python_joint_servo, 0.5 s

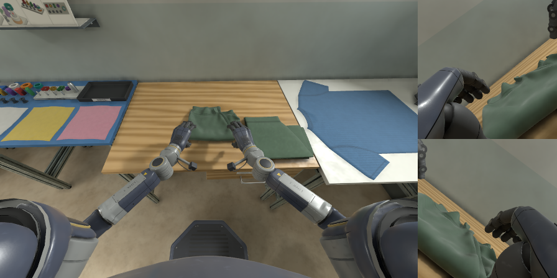R joints 78 36 -118 99 -50 -23 85, 532 -110 196, 64 21 -74, 71 22 67, 74, tips 15 2 124, 21 91 126, 4 92 126, -13 92 122, -28 93 108. L joints 76 30 -115 99 -43 -22 73, 534 83 196, 63 -21 -75, -71 23 -67, 74, tips 15 -2 125, 21 -91 126, 4 -91 126, -13 -92 121, -28 -93 108. Torso joints 575. Base. Head 0 54. Camera 105 0 767, 58 0 -81, 0 -100 0
right.servo_j([1.356, 0.634, -2.057, 1.736, -0.865, -0.396, 1.491])
right.gripper.move(0.074)
right.move_thumb(0.015, 0.002, 0.124)
right.move_index(0.021, 0.091, 0.126)
right.move_middle(0.004, 0.092, 0.126)
right.move_ring(-0.013, 0.092, 0.122)
right.move_little(-0.028, 0.093, 0.108)
left.servo_j([1.329, 0.519, -1.999, 1.722, -0.758, -0.384, 1.279])
left.gripper.move(0.074)
left.move_thumb(0.015, -0.002, 0.125)
left.move_index(0.021, -0.091, 0.126)
left.move_middle(0.004, -0.091, 0.126)
left.move_ring(-0.013, -0.092, 0.121)
left.move_little(-0.028, -0.093, 0.108)
torso.move(0.575)
base.move(0.000, 0.000, 0.000)
head.move(-0.001, 0.950)

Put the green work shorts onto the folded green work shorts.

right.servo_j([1.348, 0.523, -1.977, 1.604, -0.997, -0.282, 1.535])
right.move_thumb(0.015, 0.003, 0.124)
right.move_middle(0.004, 0.091, 0.126)
right.move_little(-0.027, 0.093, 0.108)
left.servo_j([1.302, 0.434, -1.900, 1.592, -0.844, -0.265, 1.299])
left.move_index(0.021, -0.091, 0.125)
left.move_little(-0.027, -0.094, 0.108)
